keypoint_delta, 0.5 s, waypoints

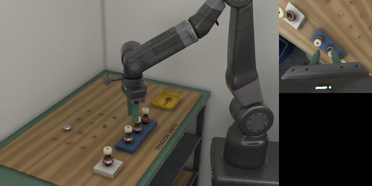R -20 663 1126, 0 100 -1, -35 1 94, 37. Camera 780, 0 46 89, 100 0 0

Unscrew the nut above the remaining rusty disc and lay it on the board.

R543502589484500496515500503
